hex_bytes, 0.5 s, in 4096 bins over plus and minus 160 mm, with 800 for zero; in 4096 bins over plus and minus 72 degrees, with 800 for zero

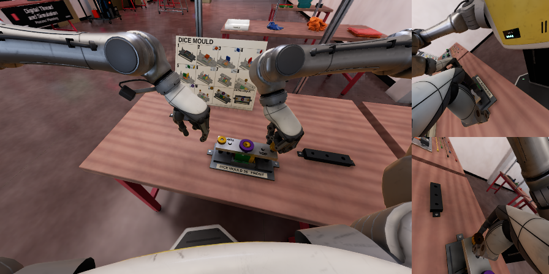R 225 356 263, 1 100 0, 54 0 -84, 14, tips 15 30 134, 17 71 135, 7 48 68, -11 47 60. L -37 316 271, 0 100 0, -93 0 38, 23, tips 14 -24 134, 16 -78 136, 7 -47 80, -11 -44 71. Base. Camera 468, 0 77 64, 100 0 0

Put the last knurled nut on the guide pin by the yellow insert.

8048008818088077FFFFF800800800800800800800800800800800800800800800800800800C90800800800800800800800800800800800800800800800
